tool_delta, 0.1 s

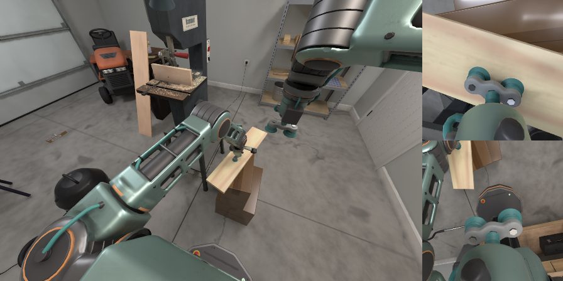R 188 260 283, 0 100 0, 92 0 -38, 40. L 160 688 518, 13 98 17, -60 21 -77, 0. Camera 1417, 0 72 69, 100 0 0

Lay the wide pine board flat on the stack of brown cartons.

R499500521 L500504519502500500500
